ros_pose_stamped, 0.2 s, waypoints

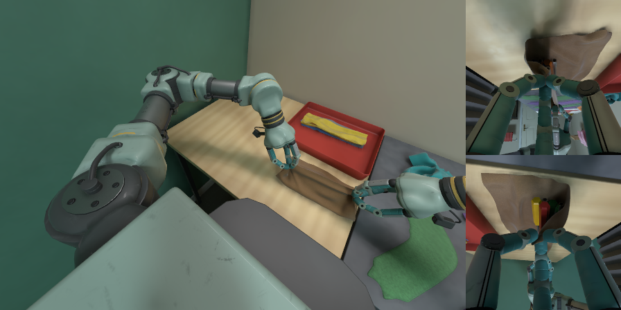R 441 -96 84, 0 55 -84, -91 34 22, 5, tips 0 -17 145, 9 3 146, -5 -1 146. L 425 99 76, 0 -55 -84, 92 34 -22, 2, tips 0 12 145, 7 -1 147, -7 -1 147. Base. Camera 85 49 481, 49 41 -77, 64 -77 0
right_pose: {position: {x: 0.4414, y: -0.0964, z: 0.0844}, orientation: {x: -0.521, y: 0.805, z: 0.239, w: 0.155}}
right_gripper: {position: 0.0049}
right_thumb: {thumb_x: 0.0000, thumb_y: -0.0170, thumb_z: 0.1447}
right_index: {index_x: 0.0091, index_y: 0.0028, index_z: 0.1460}
right_middle: {middle_x: -0.0045, middle_y: -0.0014, middle_z: 0.1464}
left_pose: {position: {x: 0.4251, y: 0.0993, z: 0.0761}, orientation: {x: 0.525, y: 0.802, z: -0.239, w: 0.156}}
left_gripper: {position: 0.0016}
left_thumb: {thumb_x: 0.0000, thumb_y: 0.0125, thumb_z: 0.1455}
left_index: {index_x: 0.0070, index_y: -0.0011, index_z: 0.1468}
left_middle: {middle_x: -0.0068, middle_y: -0.0009, middle_z: 0.1471}
base: {forward: 0.0000, left: 0.0000, turn_left: 0.000}

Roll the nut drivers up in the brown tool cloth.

right_pose: {position: {x: 0.4438, y: -0.0972, z: 0.0827}, orientation: {x: -0.506, y: 0.814, z: 0.242, w: 0.151}}
right_gripper: {position: 0.0062}
right_thumb: {thumb_x: 0.0000, thumb_y: -0.0090, thumb_z: 0.1405}
right_index: {index_x: -0.0083, index_y: -0.0045, index_z: 0.1351}
right_middle: {middle_x: 0.0137, middle_y: -0.0077, middle_z: 0.1344}
left_pose: {position: {x: 0.4268, y: 0.0993, z: 0.0744}, orientation: {x: 0.508, y: 0.813, z: -0.243, w: 0.152}}
left_gripper: {position: 0.0045}
left_thumb: {thumb_x: 0.0000, thumb_y: 0.0025, thumb_z: 0.1406}
left_index: {index_x: -0.0124, index_y: 0.0070, index_z: 0.1348}
left_middle: {middle_x: 0.0120, middle_y: 0.0072, middle_z: 0.1344}
